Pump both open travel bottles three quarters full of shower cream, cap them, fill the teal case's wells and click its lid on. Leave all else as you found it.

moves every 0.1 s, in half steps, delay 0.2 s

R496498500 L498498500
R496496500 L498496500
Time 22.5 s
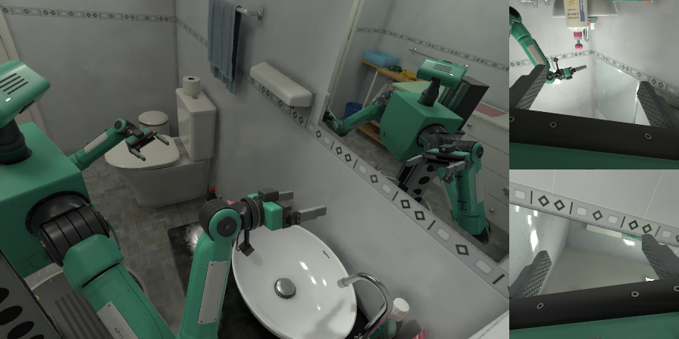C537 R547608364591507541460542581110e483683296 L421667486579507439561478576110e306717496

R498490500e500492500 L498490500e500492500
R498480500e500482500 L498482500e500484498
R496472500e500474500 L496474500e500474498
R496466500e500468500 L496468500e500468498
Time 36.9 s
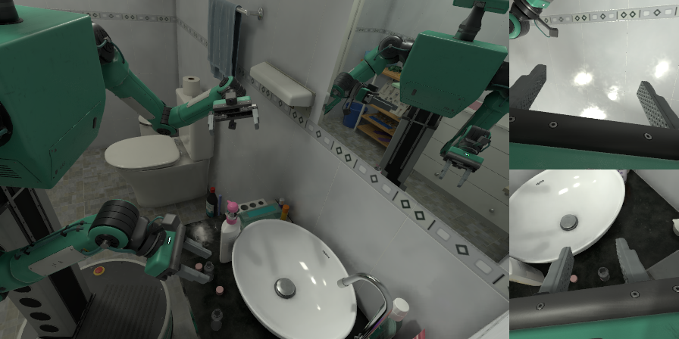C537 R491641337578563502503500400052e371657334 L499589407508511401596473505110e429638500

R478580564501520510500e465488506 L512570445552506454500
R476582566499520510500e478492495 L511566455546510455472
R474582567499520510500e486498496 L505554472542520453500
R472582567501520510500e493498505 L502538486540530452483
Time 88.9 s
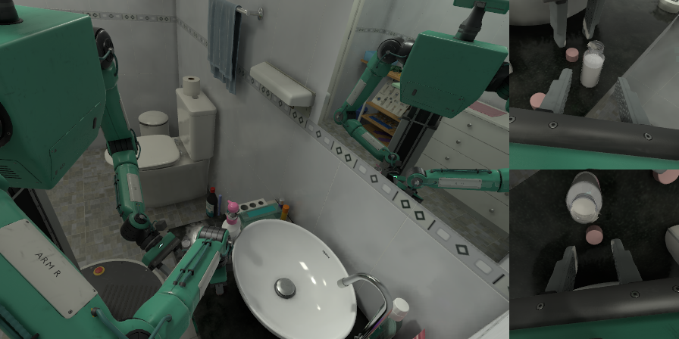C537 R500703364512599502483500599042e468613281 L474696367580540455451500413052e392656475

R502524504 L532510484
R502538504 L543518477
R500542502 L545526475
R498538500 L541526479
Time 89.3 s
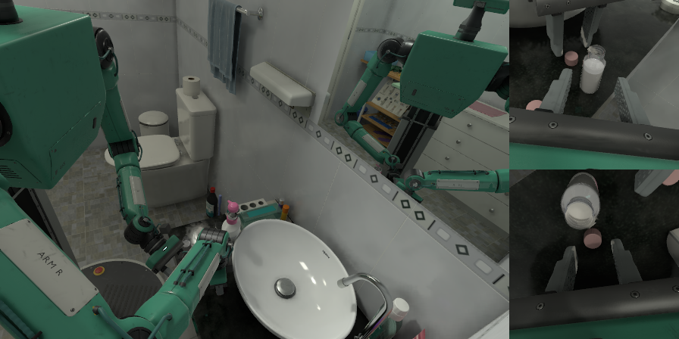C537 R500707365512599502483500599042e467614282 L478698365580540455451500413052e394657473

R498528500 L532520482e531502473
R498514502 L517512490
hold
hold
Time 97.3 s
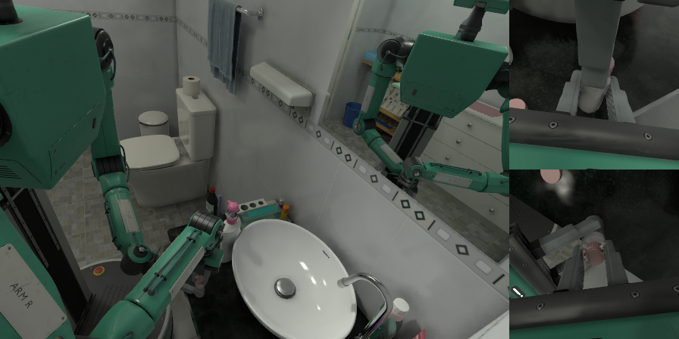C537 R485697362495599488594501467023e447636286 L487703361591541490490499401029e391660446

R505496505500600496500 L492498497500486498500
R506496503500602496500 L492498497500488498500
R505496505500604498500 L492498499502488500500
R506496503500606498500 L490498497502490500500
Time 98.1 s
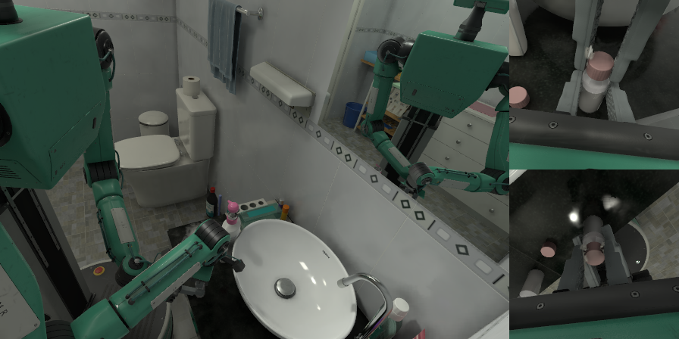C537 R485697361487599504466499406023e425651296 L488703362591541508509499400029e389659434

R505494505500596498500
R506496503500578498500 L492500497500500500500
R506496503500558498500e471512527
R505494505500542496500
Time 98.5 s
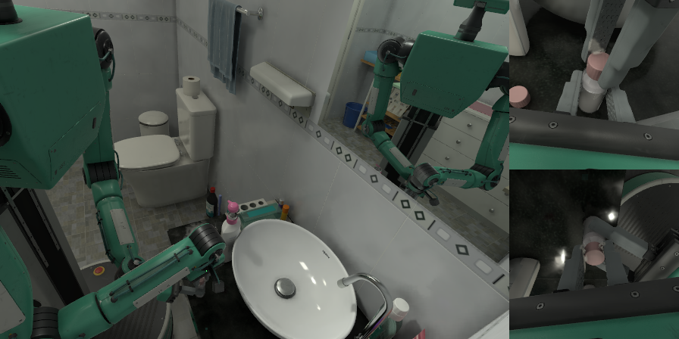C537 R484697361491599510418498443023e415655303 L488703362591541509510500401029e389659434

R505494505500532496500
R505494505500528496500
R505494505500526496500
R505494505500520496500
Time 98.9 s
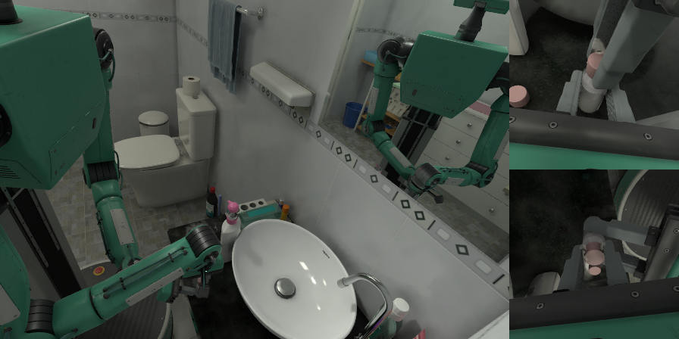C537 R484698361495599511405498469023e409657307 L488703362591541509510499400029e389659434

R505494505500514498500
R505494505500512498500
R505494505500510496500
R505494505500510496500
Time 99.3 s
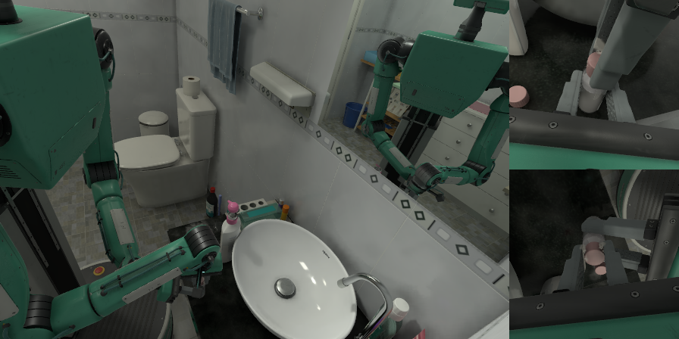C537 R484698361496599511402498481023e407658310 L488703361591541508510499400029e389659434

R505494505500510496500
R505494507500510496500
R505494507502510496500
R505494505502510498500
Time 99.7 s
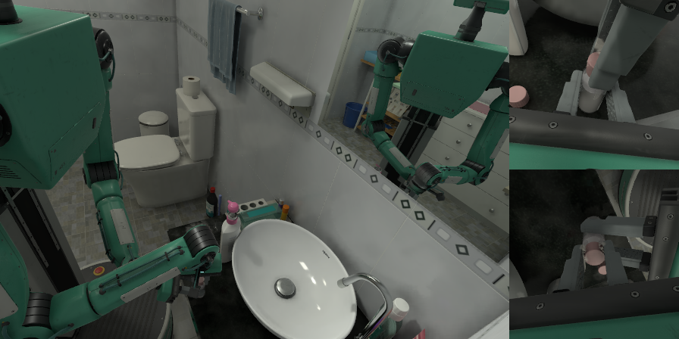C537 R484698361497599511401498487023e406658311 L488703361591541508510499400029e389659434

R505494505500510498500
R505494505500512496500
R498498502500500500500 L498498502500500500500
hold
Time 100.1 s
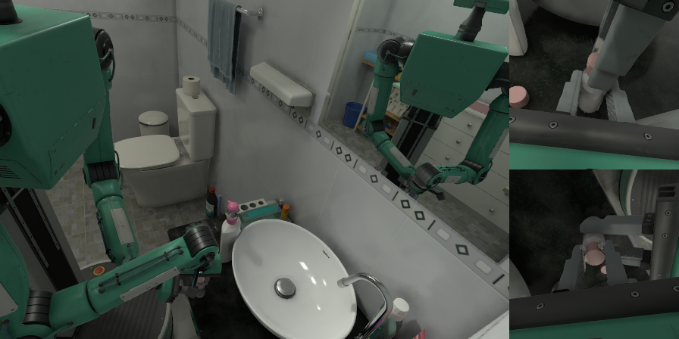C537 R484698361497599511400498493023e405659313 L488703361591541508509499400029e389659434

R500498502
L500498500
hold
R500498502500500500517 L500498502500500500521
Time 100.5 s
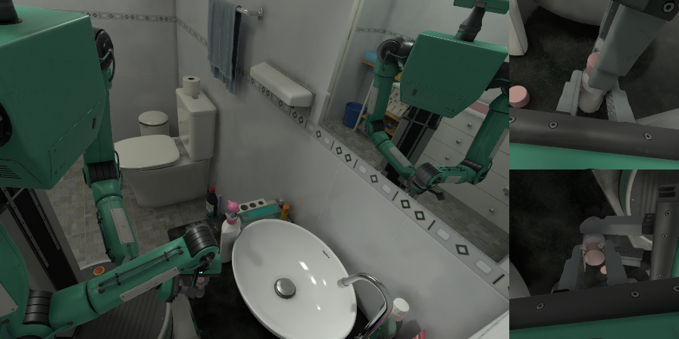C537 R484698361497599511400498492023e405659313 L488703361591541508509500400029e389659434

hold
hold
L498498500
hold
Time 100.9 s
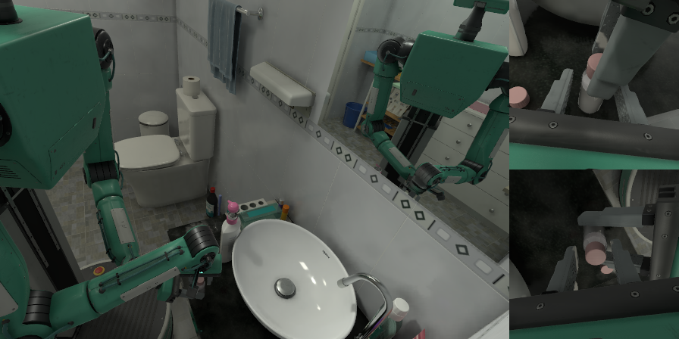C537 R484698361497599511400498492040e405659313 L488703362591542508509500400050e389659434

hold
hold
R498480502500498498500 L480490500
R498462504500492498500 L458480499
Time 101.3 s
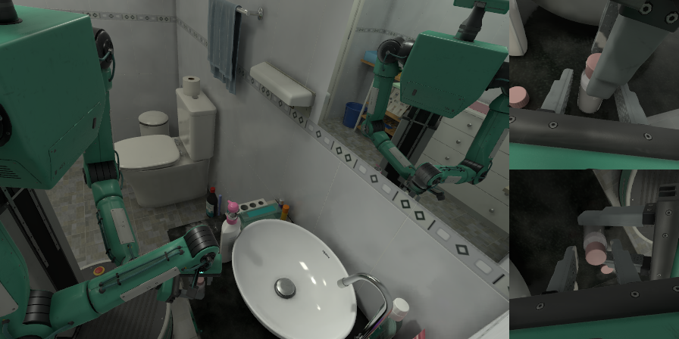C537 R484698361497599511400498492040e405659313 L488703361591541508509500400050e389659434

R499454510499478494500 L436472501498500496500
R500458520499464490500 L427468508499502494500
R502464538498446486500 L423472525501506490500
R502470555496432485500 L424478548502508486500
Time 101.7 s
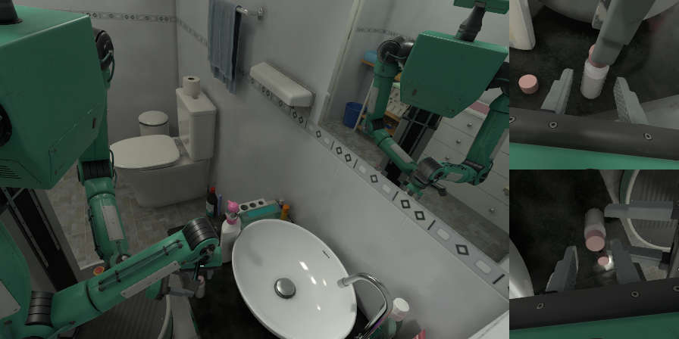C537 R484691362499599511402501481040e407658312 L478699361591540507509499400050e384659436

R499484564491424487500e558486485 L427486570500510482500
R494500566491422489500e560484489 L432490585500510482500
R491520561489422491500 L437496595500510482500
R488536555489424493500 L446498598500510482500
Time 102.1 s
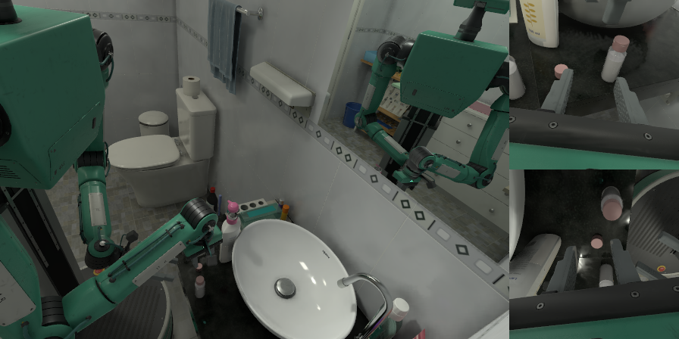C537 R485686373504600508423508437040e416656309 L463695372595531502502499400050e373658450

R485552541489426495500 L461504594500510484500
R485562528490430497500 L480508584500508486500e510478590
R488558513492446497500 L501512564501504490500e517486562
R492544503494462499500 L513510544501502494500
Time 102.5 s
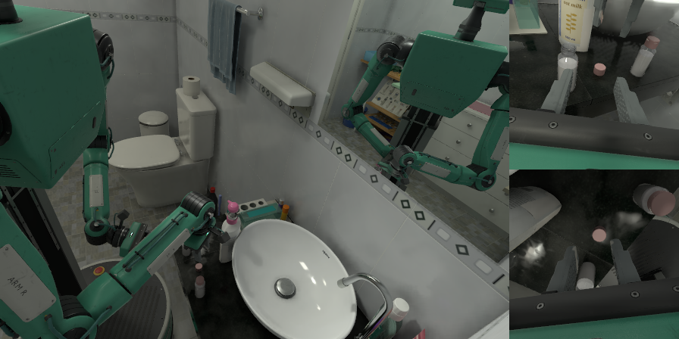C537 R483695383506600502467504406040e426654308 L453696392598521495495499400050e368654474

R492522499498480500500 L512506521
L503502506
R496498500
hold
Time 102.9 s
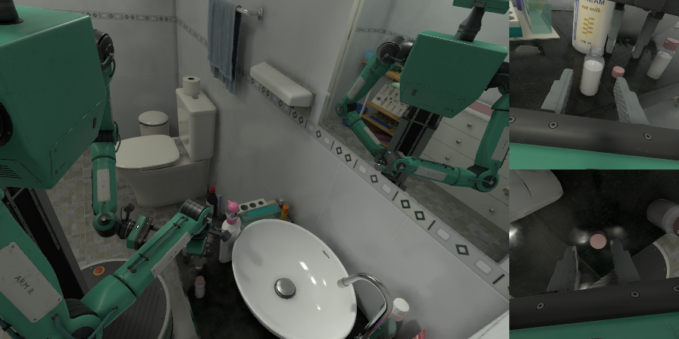C537 R481703384506600500490500400040e429652306 L455698399598517493493499400050e371651483

hold
hold
L498500498
hold
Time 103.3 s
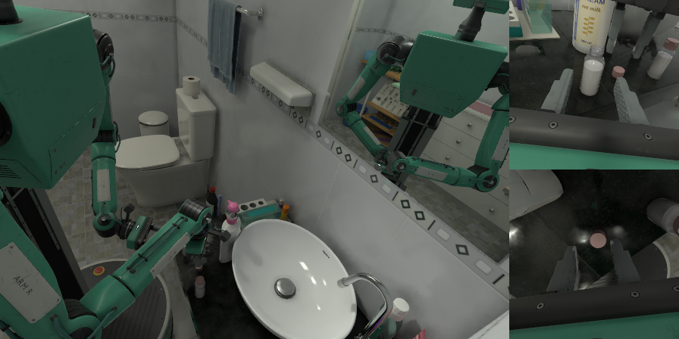C537 R481703384506600500490501400040e428652306 L455698399598517493493499400050e371651483

hold
hold
R496512498 L518504500
R495526495 L536510500
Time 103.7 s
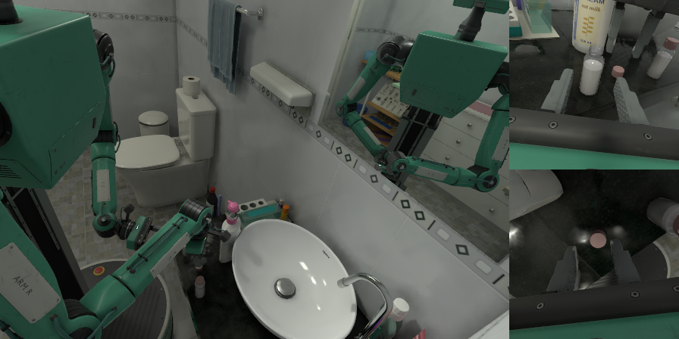C537 R481703384506600500490501401040e428652306 L455698399598517493493499400050e371652483

R495538495 L553514498
R496542498 L555514494
R498538500 L551514496
R498530500 L543512497
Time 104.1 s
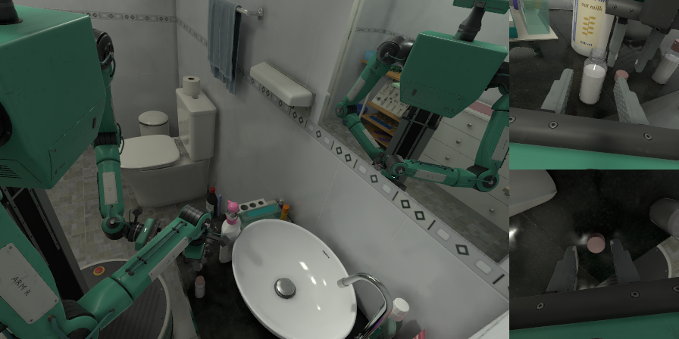C537 R480709384506600500490501401040e427653306 L463700399598517493493499400050e375653482

R498516500 L522508499
L508500499
hold
R498498500500500500476 L498498500500500500473
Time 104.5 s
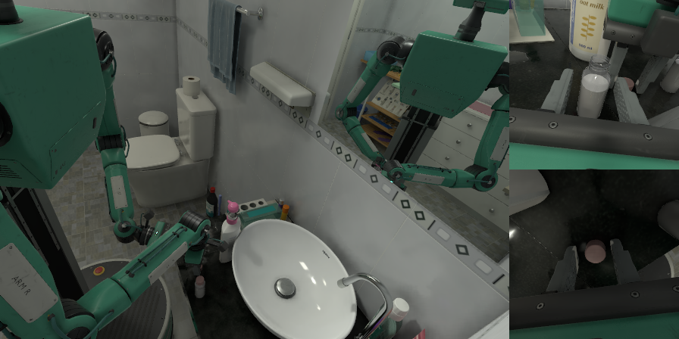C537 R480714384506600500490501401040e426653307 L470703398598517493493499400050e380655479

hold
hold
hold
hold
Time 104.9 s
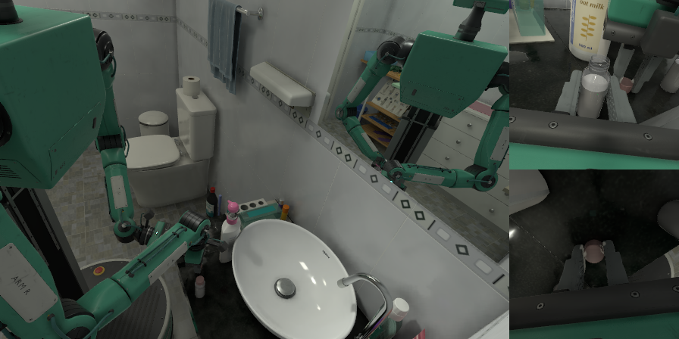C537 R480714384506600500490501401023e426653307 L470702399598517493493499400029e380655479

hold
R498478500500498500490e511494493 L498500500500500500490
R498460500500492498500
R500454500502478496500
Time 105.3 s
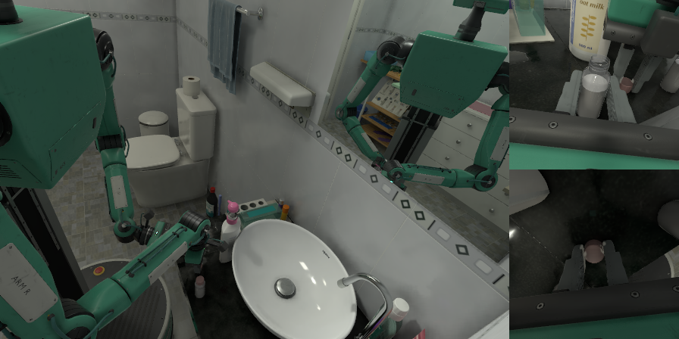C537 R480713384506600500490501400023e426653306 L470702399598517493493499400029e380655479

R500462498505460495500
R498464500505442491500
R498466500505428489500
R498468502503420488500
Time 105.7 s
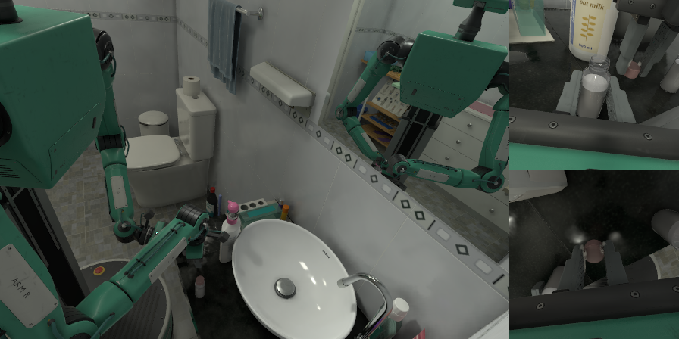C537 R480705384509600504511503401023e429651302 L470702399598517493493499400029e380654479

R498470500504418486500
R498474500502418486500e546462455
R496476500500418484500e545460459
R496478502498420484500e544460467
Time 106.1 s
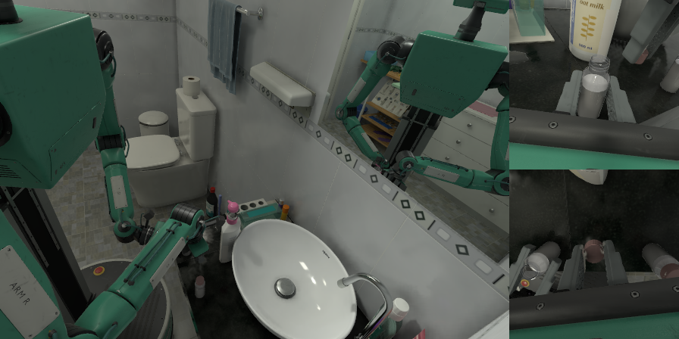C537 R480699384513598513563502423023e436645293 L470702399598517493493499400029e380654479

R494478503498418484500
R494478501496418483500
R494480501494418483500
R494480503492420483500
